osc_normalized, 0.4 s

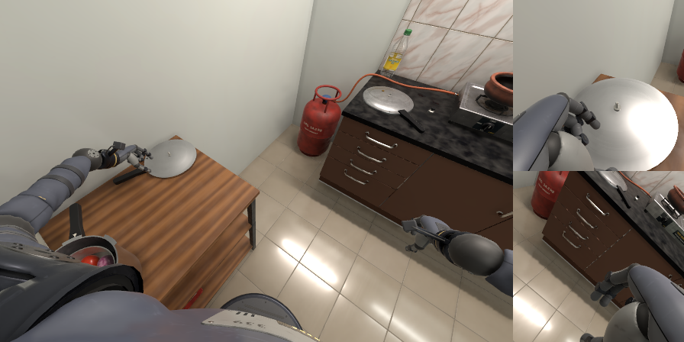R 437 -361 132, -1 0 -100, 96 -27 -1, 42, tips 14 18 124, 24 75 126, 7 76 125, -10 40 66, -21 39 59. L 518 585 82, 21 -42 -88, -90 -44 0, 36, tips 15 -12 124, 15 -82 126, 7 -43 74, -10 -41 66, -22 -39 60. Base. Camera 122 20 727, 58 16 -80, 26 -96 0

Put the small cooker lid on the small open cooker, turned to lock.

[0.000, 0.000, 0.000, 0.000, 0.000, 0.000, 0.12, 0.000, 0.000, 0.000, 0.000, 0.000, 0.000, 0.000, 0.000, 0.000, 0.000, 0.000, 0.000, 0.000, 0.000, 0.000, -0.012, 0.302, -0.075, -0.075, -0.038, 0.429, 0.26, 0.000, 0.000, 0.000, 0.000, 0.000, 0.000, 0.000, 0.000, 0.000, 0.000, 0.000, 0.000, 0.000, 0.000, 0.000, 0.000, 0.000, 0.000]
